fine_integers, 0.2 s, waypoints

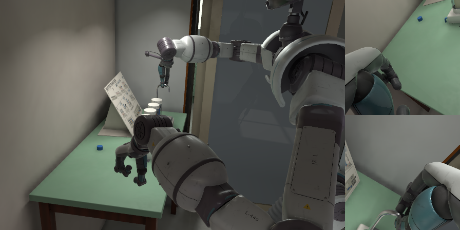R 627 -543 261, 4 -5 -100, 5 -100 5, 5, tips 22 46 153, 29 71 154, 6 72 154. L 562 251 134, 0 0 -100, -85 53 0, 18, tips 24 -31 133, 25 -86 136, 9 -54 93. Base. Camera 315 1028 663, 15 -93 -34, -98 -18 6
62705,-54298,26054,30866,722,544,512,2151,4599,15277,2919,7125,15438,638,7177,15401,56172,25053,13391,15208,-27485,9,1811,2395,-3133,13334,2547,-8567,13552,888,-5400,9291,0,0,0

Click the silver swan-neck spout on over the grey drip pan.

62895,-54383,26054,30867,723,558,0,2263,5915,14846,2944,6254,15132,624,6827,15249,56164,25054,13397,15208,-27486,9,1830,2436,-3122,13332,2523,-8507,13477,890,-5402,9302,5,3,4
